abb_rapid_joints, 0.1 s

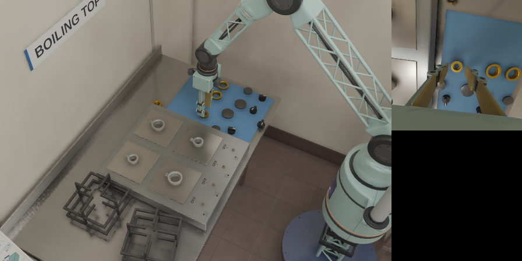R joints 6 46 104 0 30 -6, 799 -76 887, 0 0 -100, 0 -100 0, 58. Torso joints 161. Camera 269 1171 2376, 26 -57 -78, -89 -45 3
MoveAbsJ [5.6,45.9,103.9,-0.1,30.1,-5.6], vmax, fine, tool0;
g_MoveTo 58.3;
Set_torso [160.7];

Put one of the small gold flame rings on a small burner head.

MoveAbsJ [5.6,47.3,104.1,-0.1,28.5,-5.6], vmax, fine, tool0;
